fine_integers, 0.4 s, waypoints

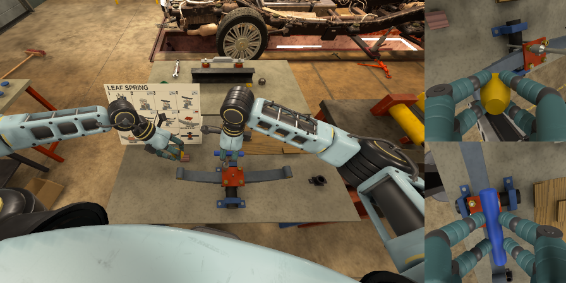R 394 13 290, 0 0 -100, 100 5 0, 11, tips 18 -17 131, 19 10 130, -19 16 132, -19 -11 129. L 365 194 268, 6 -47 -88, -2 -88 47, 7, tips 18 11 130, 19 -11 129, -19 -11 130, -19 11 129. Base. Head 12 57. Camera 122 16 774, 53 11 -84, 20 -98 0
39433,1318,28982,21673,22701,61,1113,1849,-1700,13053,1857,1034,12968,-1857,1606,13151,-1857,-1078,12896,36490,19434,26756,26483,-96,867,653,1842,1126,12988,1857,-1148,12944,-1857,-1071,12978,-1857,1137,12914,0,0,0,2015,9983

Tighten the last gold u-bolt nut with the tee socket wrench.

39797,-352,29106,7821,30420,56,53,1914,1229,11423,1857,-2447,10550,-1857,-2645,10011,-1857,2067,10838,36497,19407,26763,26501,-97,869,0,1584,-1201,11777,2257,2452,10244,-1457,2530,10376,-1457,-2361,10414,7,-11,2,1991,9977
